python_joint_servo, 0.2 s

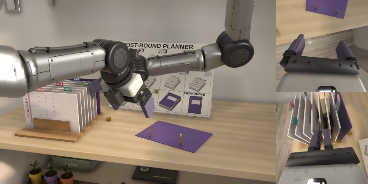R joints 24 20 -80 97 -11 -22 43, 364 110 902, 45 80 -41, 87 -49 0, 13. L joints -44 27 -50 136 -21 -57 4, 60 45 926, 34 -40 -85, -77 -64 0, 94. Torso joints 593. Base. Camera -636 216 1184, 92 -25 -29, -26 -96 -1
right.servo_j([0.418, 0.349, -1.392, 1.693, -0.198, -0.379, 0.746])
right.gripper.move(0.013)
left.servo_j([-0.767, 0.468, -0.878, 2.374, -0.372, -0.995, 0.066])
left.gripper.move(0.094)
torso.move(0.593)
base.move(0.000, 0.000, 0.000)

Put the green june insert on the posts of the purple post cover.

right.servo_j([0.417, 0.292, -1.384, 1.600, -0.209, -0.342, 0.742])
left.servo_j([-0.767, 0.467, -0.879, 2.374, -0.372, -0.995, 0.066])
